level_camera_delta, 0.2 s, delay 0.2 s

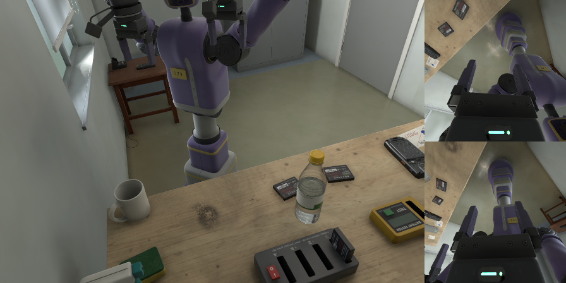R -207 255 685, 0 100 0, -88 0 48, 68. L 15 235 685, 0 100 0, -88 0 48, 68. Camera 648, -6 61 79, 100 10 0

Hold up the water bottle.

R499546499500500500500 L499545498
